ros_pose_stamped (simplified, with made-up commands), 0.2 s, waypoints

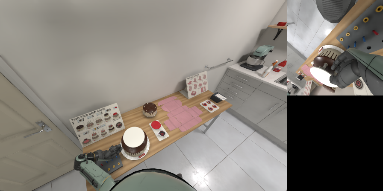R 391 280 945, 78 -62 8, 4 -8 -100, 20, tips 20 37 148, 30 76 150, 9 76 150, -13 48 79. Base. Head 13 42. Camera 111 19 1791, 72 17 -67, 22 -97 0
pose: {position: {x: 0.3909, y: 0.2796, z: 0.9449}, orientation: {x: -0.305, y: 0.606, z: -0.667, w: 0.307}}
gripper: {position: 0.0196}
thumb: {thumb_x: 0.0196, thumb_y: 0.0373, thumb_z: 0.1482}
index: {index_x: 0.0302, index_y: 0.0759, index_z: 0.1502}
middle: {middle_x: 0.0086, middle_y: 0.0761, middle_z: 0.1502}
ring: {ring_x: -0.0132, ring_y: 0.0481, ring_z: 0.0795}
base: {forward: 0.0000, left: 0.0000, turn_left: 0.000}
head: {pan: 0.224, tilt: 0.734}

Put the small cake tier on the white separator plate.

pose: {position: {x: 0.4085, y: 0.2903, z: 0.9514}, orientation: {x: -0.314, y: 0.610, z: -0.653, w: 0.320}}
gripper: {position: 0.0201}
thumb: {thumb_x: 0.0197, thumb_y: 0.0375, thumb_z: 0.1483}
index: {index_x: 0.0302, index_y: 0.0761, index_z: 0.1501}
middle: {middle_x: 0.0082, middle_y: 0.0764, middle_z: 0.1502}
ring: {ring_x: -0.0138, ring_y: 0.0485, ring_z: 0.0788}
base: {forward: -0.0002, left: 0.0000, turn_left: 0.000}
head: {pan: 0.223, tilt: 0.734}
